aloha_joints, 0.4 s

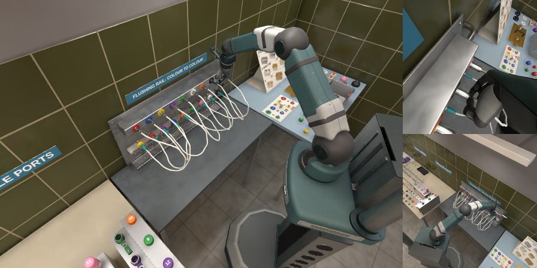R joints 46 47 75 49 84, 530 -437 269, 47 37 -80, -46 -67 -58, 0, tips 15 39 105, 19 54 108, 7 45 63. Torso joints 790. Base. Camera 335 516 983, 18 -63 -75, -96 -28 1
[0.803, 0.827, 1.305, 0.861, 1.475, 0.00, 0.015, 0.039, 0.105, 0.019, 0.054, 0.108, 0.007, 0.045, 0.063, 0.790, 0.000, 0.000, 0.000]

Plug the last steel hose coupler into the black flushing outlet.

[0.811, 0.806, 1.338, 0.846, 1.462, 0.00, 0.021, 0.064, 0.087, 0.025, 0.029, 0.087, 0.007, 0.045, 0.063, 0.790, 0.000, 0.000, 0.002]
